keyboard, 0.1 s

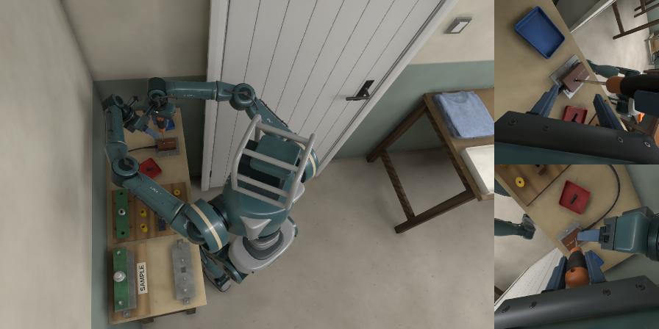R -184 1110 737, -2 100 0, -98 -2 21, 33. L -233 1199 741, 58 81 -4, 64 -49 -60, 66. Base. Camera 1307, 13 88 46, 99 -15 0

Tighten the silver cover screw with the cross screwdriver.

R> a1 e13 x33
